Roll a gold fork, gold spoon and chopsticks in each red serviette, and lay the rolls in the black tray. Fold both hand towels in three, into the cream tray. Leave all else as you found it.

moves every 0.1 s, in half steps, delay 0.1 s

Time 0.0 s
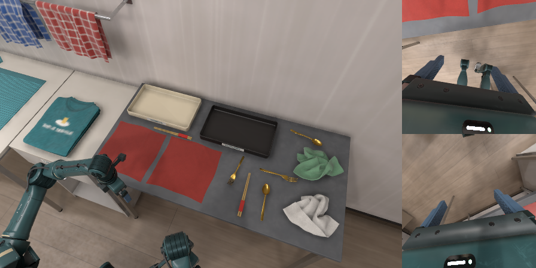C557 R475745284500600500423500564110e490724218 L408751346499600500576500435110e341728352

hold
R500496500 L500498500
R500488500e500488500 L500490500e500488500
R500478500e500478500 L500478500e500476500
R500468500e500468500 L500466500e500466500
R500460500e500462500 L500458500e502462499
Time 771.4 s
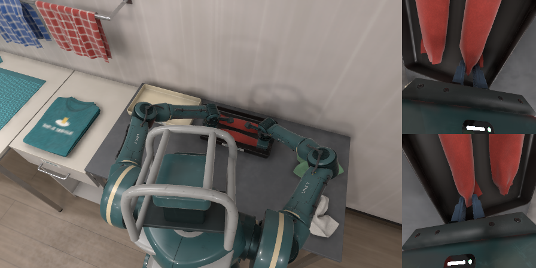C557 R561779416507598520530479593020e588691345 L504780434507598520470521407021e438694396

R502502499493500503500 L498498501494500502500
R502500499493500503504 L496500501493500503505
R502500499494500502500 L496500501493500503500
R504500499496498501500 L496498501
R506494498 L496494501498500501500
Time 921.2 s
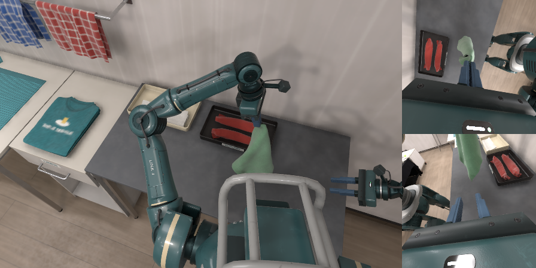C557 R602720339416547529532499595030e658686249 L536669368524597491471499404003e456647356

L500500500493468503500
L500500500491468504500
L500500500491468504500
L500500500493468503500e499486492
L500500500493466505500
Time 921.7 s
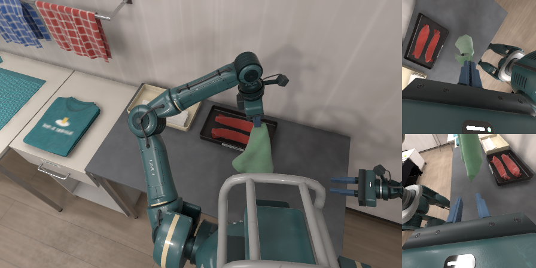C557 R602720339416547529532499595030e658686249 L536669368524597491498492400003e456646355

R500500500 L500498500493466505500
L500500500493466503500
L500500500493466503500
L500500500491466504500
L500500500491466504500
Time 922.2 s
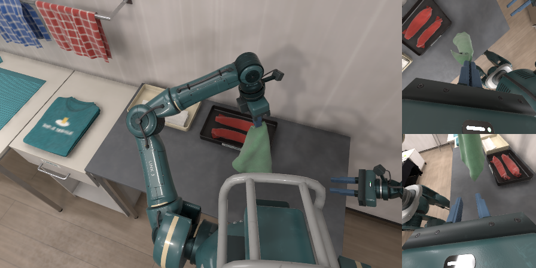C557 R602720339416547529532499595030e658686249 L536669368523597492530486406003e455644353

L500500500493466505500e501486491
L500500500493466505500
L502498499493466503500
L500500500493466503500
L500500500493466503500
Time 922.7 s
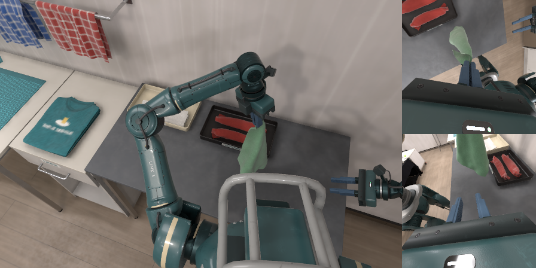C557 R602720339416547529532499595030e658686249 L536669368522597493559481422003e456641352

L500500500493466505500
L500500500493466505500e502486488
L500500500493466503500
L500498500493466503500
L500500500493466505500
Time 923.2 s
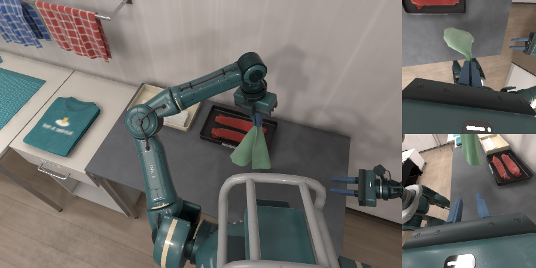C557 R602720339416547529532499595030e658686249 L536669368520598493582479446003e456639350

L500500500495468504500
L500500500494468502500
L500500500494468502500
L500500500493468505500e502488488
L500500500493468505500
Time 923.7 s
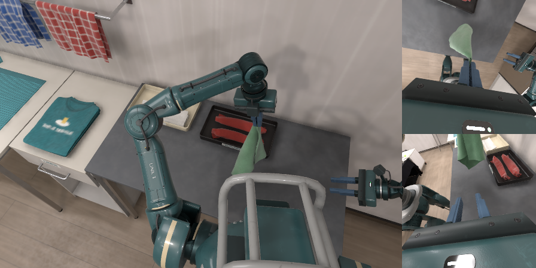C557 R602719339416547529532499595030e658686249 L536670368519598493595480478003e457636347

L500498500494468502500
L500498500494468502500
L500500500494470502500
L500500500495470504500
L500500500495470504500
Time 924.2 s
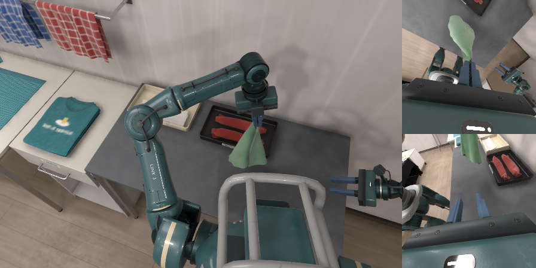C557 R602720339416547529532499595030e658686249 L536669368518598494598483508003e457634346

L500500500496472501500e502488488
L500500500496472501500
L500498500494472502500
L500500500494474502500
L500500500497476503500
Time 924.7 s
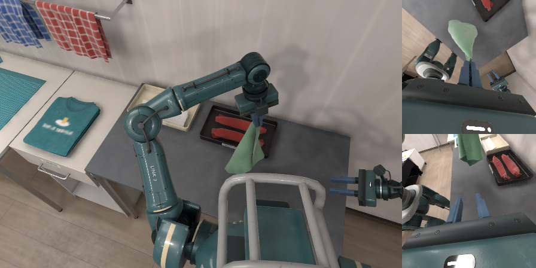C557 R602720339416547529532499595030e658686249 L536669368517598494593486534003e458632344

L500500500497476503500
L500500500496476501500
L500500500496478501500
L500500500498486501500
hold
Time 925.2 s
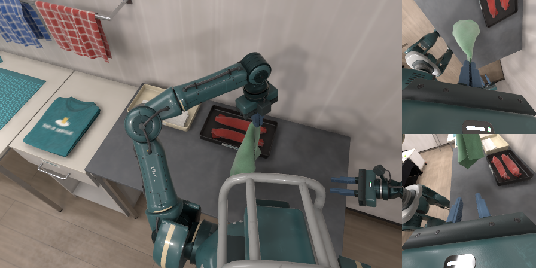C557 R602719339416547529532499595030e658686249 L536669368516599495585489551003e458631342

hold
hold
hold
hold
hold
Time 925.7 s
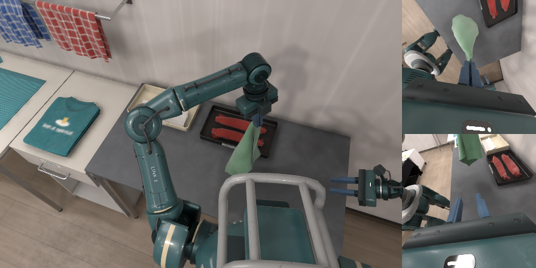C557 R602719339416547529532499595030e658686249 L536669368516599495585489551003e458631342

hold
hold
hold
hold
hold
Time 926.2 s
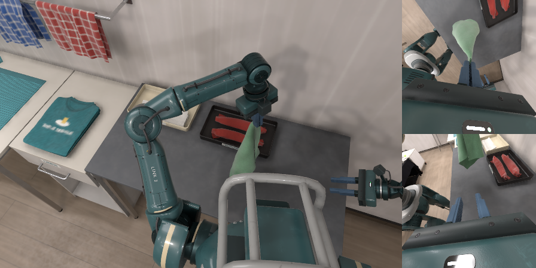C557 R602720339416547529532499595030e658686249 L536669368516599495585489551003e458631342

hold
hold
hold
hold
hold
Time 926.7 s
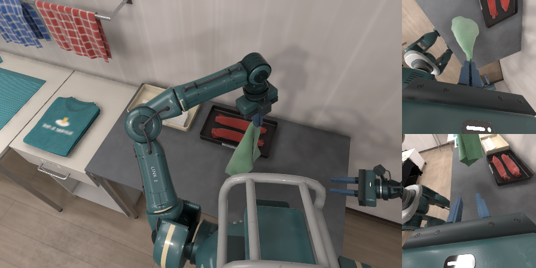C557 R602720339416547529532499595030e658686249 L536670368516599495585489551003e458631342

hold
hold
hold
hold
hold
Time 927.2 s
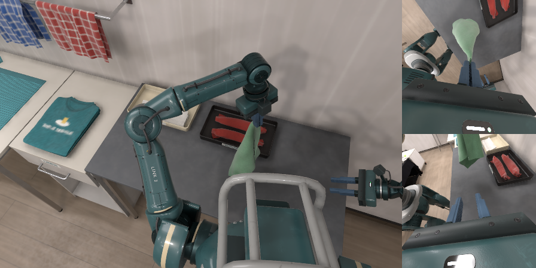C557 R602720339416547529532499595030e658686249 L536669368516599495585489551003e458631342

hold
hold
hold
hold
hold
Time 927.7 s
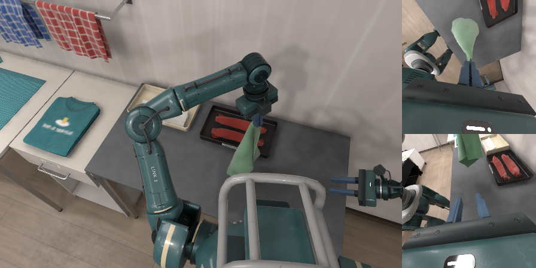C557 R602720339416547529532499595030e658686249 L536669368516599495585489551003e458631342

hold
hold
hold
hold
hold
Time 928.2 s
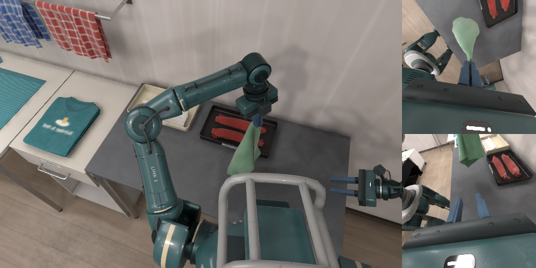C557 R602720339416547529532499595030e658686249 L536669368516599495585489551003e458631342

hold
hold
hold
hold
hold
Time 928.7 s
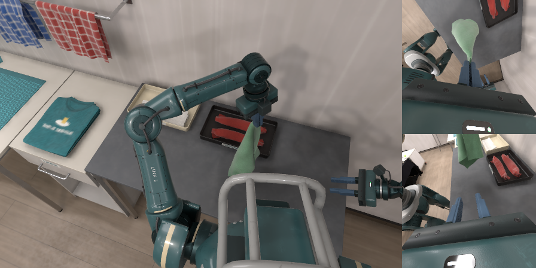C557 R602720339416547529532499595030e658686249 L536669368516599495585489551003e458631342

hold
hold
hold
hold
R498500501 L500498500498498501500
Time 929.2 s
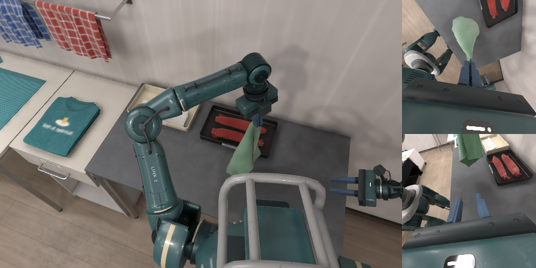C557 R602720339416547529532499595030e658686249 L536670368516599495585489551003e458631342

R491502504501506504500 L500496500498490501500
R481506505504510505500 L500496500498482501500e499502503
R476506505505514507500 L499494498499478503500
R474506506507514508500 L500494500499476503500
R471508507508514510500 L500492500501478502500
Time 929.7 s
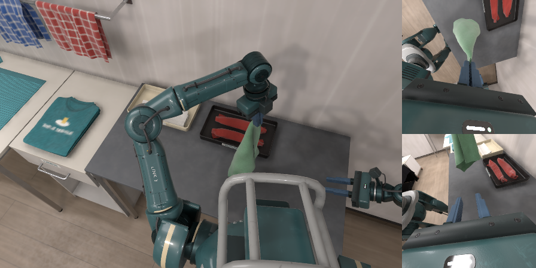C557 R597721340417541538541498591030e658687246 L536668368516599496576491564003e459630342

R469508508511516511500 L500492500501478502500
R467508509511516511500 L500490500500476500500
R465508509511516511500 L500490500500476500500e501498497
R463510510513516512500 L500490500501476502500e501504504
R462510508514514514497 L500492500501476502500
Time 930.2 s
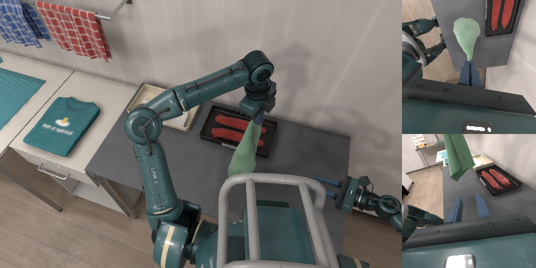C557 R589723343420530552553494585030e658689245 L536666368515599499562491578003e459629340

R461510509515514516500 L500490500500476500500
R461510511517514515500 L500490500500478500500
R461510509516514513500 L500490500500478500500
R461512509514514514500e497544519 L500490500501476502500
R464512508514512514500e494550517 L500490500503478501500
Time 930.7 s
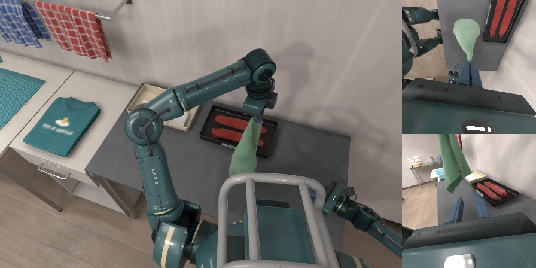C557 R577726345426508567566492575027e658698249 L536663368514599503541491591003e460627338

R469508508513510512500e489560511 L500492500502482499500
R469508508513508512500e481576501 L500492500500484500500
R471508507513508512500e473588491 L500492500500484500500
R474508506511508511500e466590483 L500494500500484500500
R474508506511508511500e459590484 L500494500502484499500
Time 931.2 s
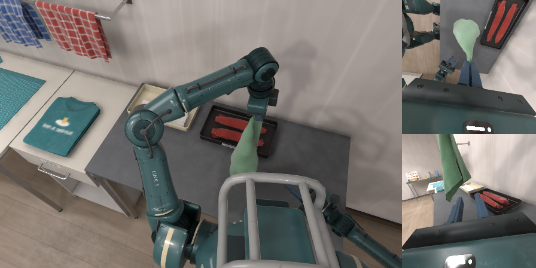C557 R570728347431493572572491569027e654714250 L536661368513599506528490595003e461625336

R469508508512508515500e447594486 L500492500502482499500
R467508509515508516500e437592488 L499490498502480499500
R467508509515508516500e436582491 L499490498500480500500
R467508509513506516500e438570496 L500492500500480500500e502498499
R469508508512504515500e442560499 L501494502501480497500e502500499
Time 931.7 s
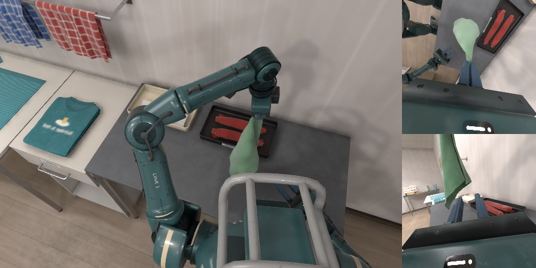C557 R561730350439474575579494562027e636742246 L536659367512599510509489599003e462623334

R471508507512504515500 L501494502501482497500
R474508506510504513500 L499492498499482498500
R478506504507502512500 L499492498500482500500
R480504504507500512500 L500496500500484500500
R484504504506500509500e466522501 L501498502499486498500
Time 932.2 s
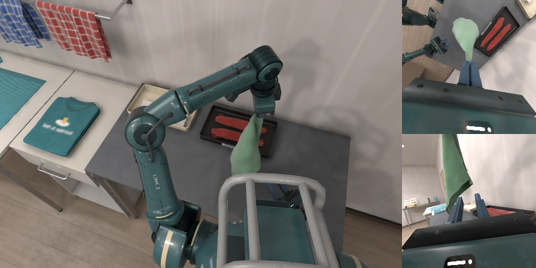C557 R554732351446460574581499559027e624752247 L536657368511599512492489599003e462622332

Re478512498
R498500501501500502500
hold
hold
hold
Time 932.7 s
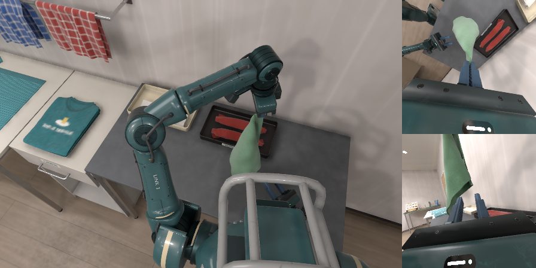C557 R553733352447458573581500559027e621754247 L536657368512599512489489599003e462622332

hold
hold
hold
hold
hold
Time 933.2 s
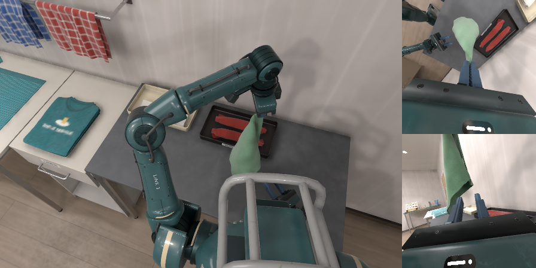C557 R553733352447458573581500559027e621754247 L536657368512599512489489599003e462622332

hold
hold
hold
hold
hold
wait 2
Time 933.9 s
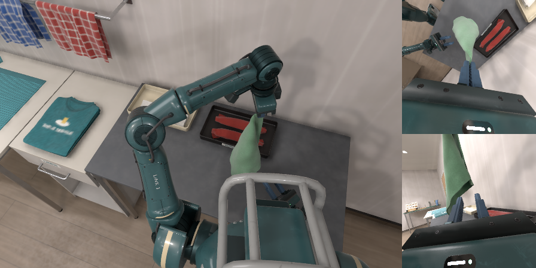C557 R553733352447458573581500559027e621754247 L536657368512599512489489599003e462622332

hold
hold
R496490506503500501500 L499492498
R492480512506500504500 L499484498
R489474517507500506500e477516518 L500478500
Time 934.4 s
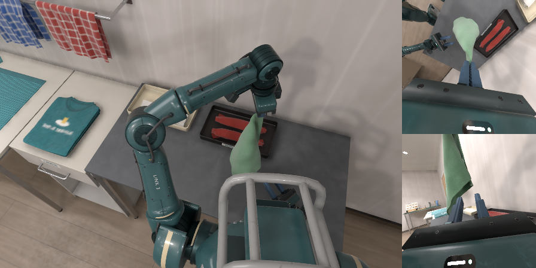C557 R552730353447455572581500559027e620755249 L536655368512599512489489599003e463622332

R488472518507500506497e471518518 L500476500
R488468520509500505500e468518521 L500474500
R489464521511500506500e466516524 L500474500
R487464522509500507500e463516527 L500472500
R485466523509500507500e463516527 L500472500
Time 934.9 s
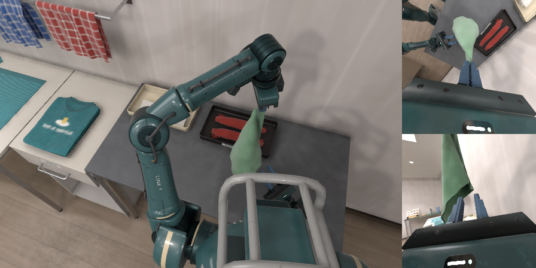C557 R549722358450446568581500559024e611759255 L536648368512599512489489599003e465621331

R487464520509500507500e462514528 L500472500
R487466520509500507500e463512527 L500474500
R488470520509502505500e465510525 L500476500
R489472517508502503500e466508522 L500478500
R491476514506500504500 L500482500
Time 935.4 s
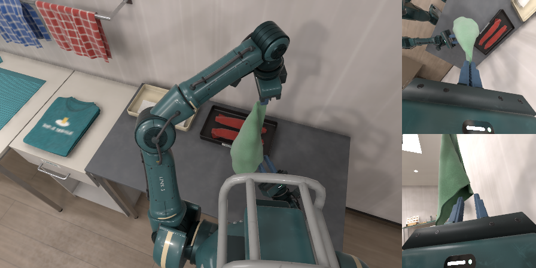C557 R545713364454438564581500559024e601763262 L536641368512599512489489599003e469620330

R494482511504500505500 L500486500
R496490506
hold
hold
hold
R497492508
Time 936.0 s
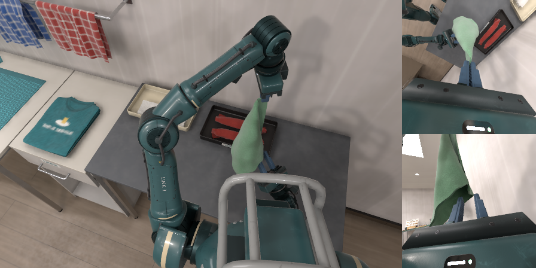C557 R544710365455436562581500559024e598763264 L536640368512599512489489599003e470620329

R489482517e484502519
R485476523e481500527
R484474524e485496532
R484472524e490494534
R485474523e490494534
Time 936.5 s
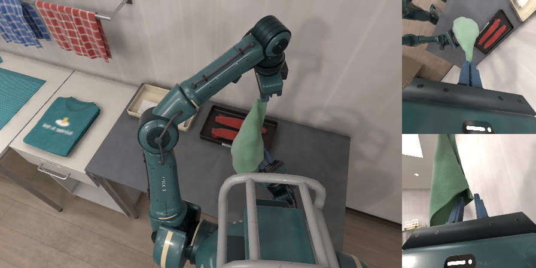C557 R542705370455436562581500559024e595763270 L536640368512599512489489599003e470620329

R487478520e492496529
R489482517e492496524
R495490509
R499498503502500499500
hold
